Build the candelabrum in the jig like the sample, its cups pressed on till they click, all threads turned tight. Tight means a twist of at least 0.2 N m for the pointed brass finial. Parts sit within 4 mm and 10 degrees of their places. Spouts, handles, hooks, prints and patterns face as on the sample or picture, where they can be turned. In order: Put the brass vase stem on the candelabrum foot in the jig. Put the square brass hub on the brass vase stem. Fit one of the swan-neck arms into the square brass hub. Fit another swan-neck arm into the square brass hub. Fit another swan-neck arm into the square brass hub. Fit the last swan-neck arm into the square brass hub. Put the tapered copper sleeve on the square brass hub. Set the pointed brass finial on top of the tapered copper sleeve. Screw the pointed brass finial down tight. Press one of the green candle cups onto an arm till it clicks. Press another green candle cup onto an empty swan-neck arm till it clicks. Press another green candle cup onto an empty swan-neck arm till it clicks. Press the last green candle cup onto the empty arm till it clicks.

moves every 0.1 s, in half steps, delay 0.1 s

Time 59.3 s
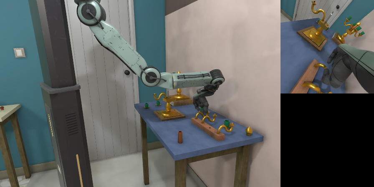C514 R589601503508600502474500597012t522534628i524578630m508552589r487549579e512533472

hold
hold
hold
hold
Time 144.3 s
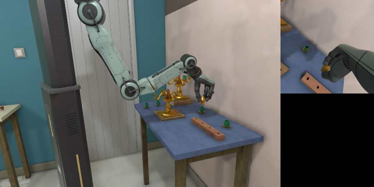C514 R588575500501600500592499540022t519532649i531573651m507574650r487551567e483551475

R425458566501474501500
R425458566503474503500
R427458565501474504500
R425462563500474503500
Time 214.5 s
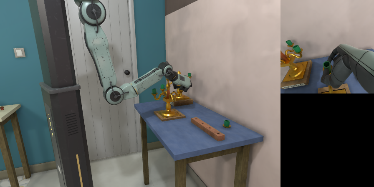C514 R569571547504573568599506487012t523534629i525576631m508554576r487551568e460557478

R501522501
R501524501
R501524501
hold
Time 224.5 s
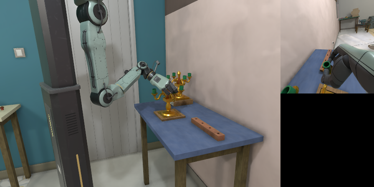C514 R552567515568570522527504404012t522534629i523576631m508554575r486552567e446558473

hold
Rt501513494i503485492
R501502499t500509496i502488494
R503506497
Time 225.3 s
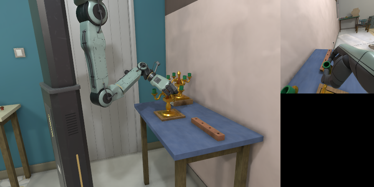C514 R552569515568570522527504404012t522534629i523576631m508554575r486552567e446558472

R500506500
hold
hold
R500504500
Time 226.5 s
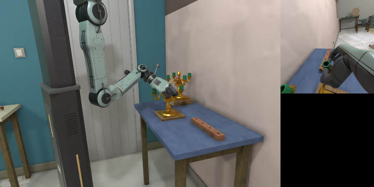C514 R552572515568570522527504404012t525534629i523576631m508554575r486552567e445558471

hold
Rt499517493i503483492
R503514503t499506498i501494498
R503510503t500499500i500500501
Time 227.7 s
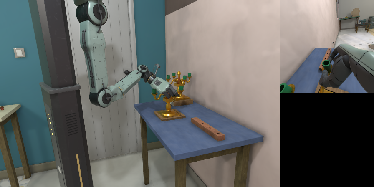C514 R552573515568570521527503404021t525527629i523581630m508554575r486552567e445558471

R462460491t498495501i499510500m500499507r501497507
R452440506500494500500t497495500i499507500m500500507r501498509
R447428525499490501500t498498500i500502500m500500507r500499507
R447424537500488503500m500499506r500500505
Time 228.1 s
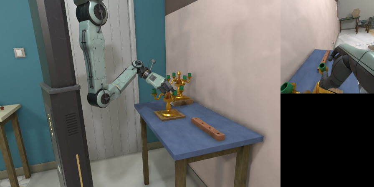C514 R543563515567571523529503404030t523523629i522590630m508554583r487549576e443558469

R453424541500486503500i500499500m500499505
R459434538498486504500
R466450531498488504500m500500502r500500501
R482472519
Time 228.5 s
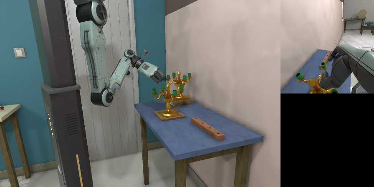C514 R533547523563572529538503408029t522523629i522590630m508553589r487549579e446558473

R495490507
hold
hold
hold
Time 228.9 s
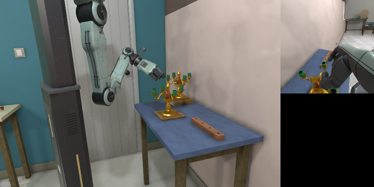C514 R531545525562573530540503408029t522523629i522590630m508553590r487549580e447558476

hold
hold
hold
hold
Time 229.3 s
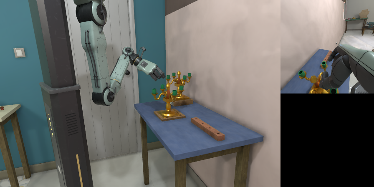C514 R531545525562573530540503408029t522523629i522590630m508553590r487549580e447558476

hold
hold
hold
hold
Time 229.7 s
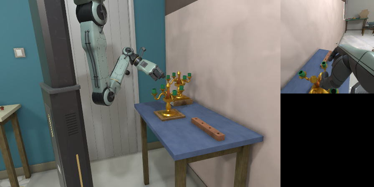C514 R531545525562573530540503408029t522523629i522590630m508553590r487549580e447558476

done
